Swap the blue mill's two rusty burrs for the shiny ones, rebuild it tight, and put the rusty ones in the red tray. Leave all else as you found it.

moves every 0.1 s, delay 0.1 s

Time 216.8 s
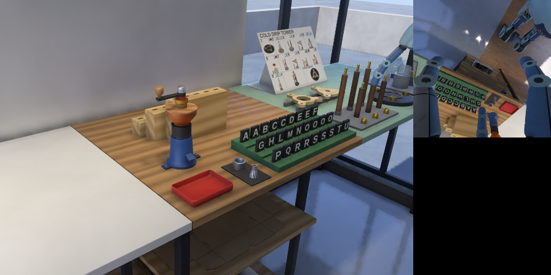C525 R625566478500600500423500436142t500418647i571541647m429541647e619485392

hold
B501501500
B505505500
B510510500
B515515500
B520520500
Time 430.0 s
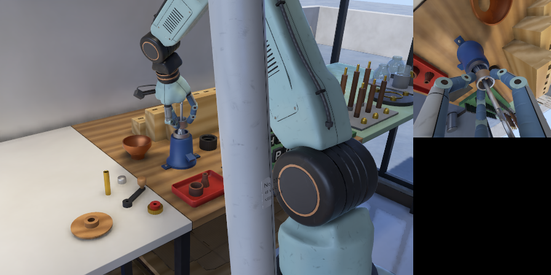C525 R481606503516593534536462585033t500479646i525511650m477510650e512499422

hold
hold
hold
hold
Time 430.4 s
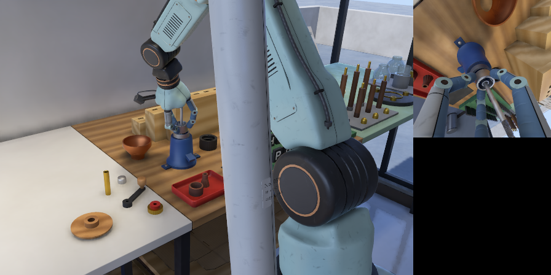C525 R481608503515593534536462585033t500479646i525511650m477510650e512500423

Rt500488500
Rt500486500
Rt500488500
hold
hold
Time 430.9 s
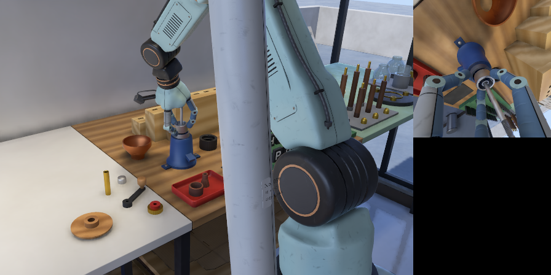C525 R481608503515593534536462585042t500465647i525511650m477510650e512500423

hold
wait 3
R501501499499500501500
R501501498498500502500
R501502499498500501500
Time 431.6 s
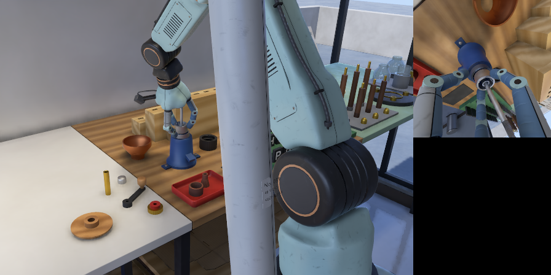C525 R481608503514593533537464586043t500464647i525511650m477510650e513500423

R500504500
R500504500
hold
hold
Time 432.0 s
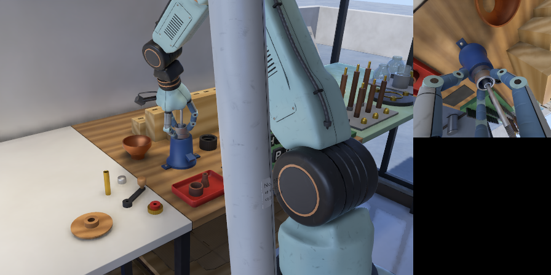C525 R481609503514594532537465586043t500464647i525511650m477510650e512500423

hold
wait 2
R500500501
R501501501
R501502501
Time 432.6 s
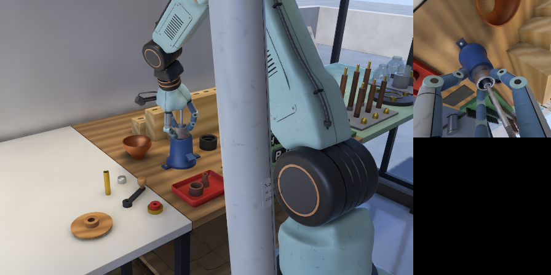C525 R481609503514594533537465586043t500464647i525511650m477510650e512500424

R500503500
R500504500
R500504500
R500504500
